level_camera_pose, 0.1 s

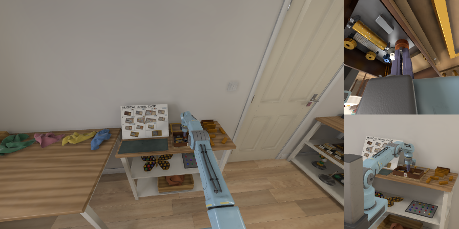R 112 684 777, 0 100 5, 37 -4 93, 3. Base. Camera 1535, 0 52 85, 100 0 0
R528671444500600505537496593003 B500500500

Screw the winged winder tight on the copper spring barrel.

R528671444499600505549496587000
